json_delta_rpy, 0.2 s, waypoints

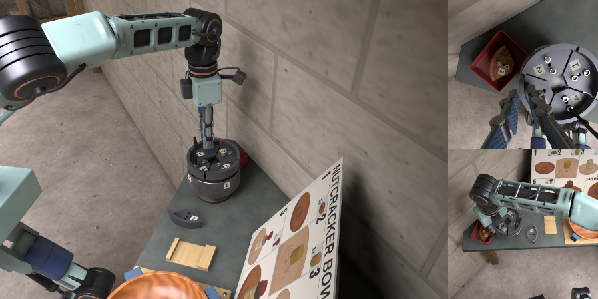R 499 302 122, 0 0 -100, 44 -90 0, 17. Base. Camera 670 -415 674, -14 77 -62, 99 16 -1

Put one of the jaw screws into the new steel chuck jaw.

{"arm": {"position": {"x": 0.0, "y": 0.0, "z": 3.0}, "grip": 0.16}, "base": {"forward": 0.0, "left": 0.2, "turn_left": 0.0}}
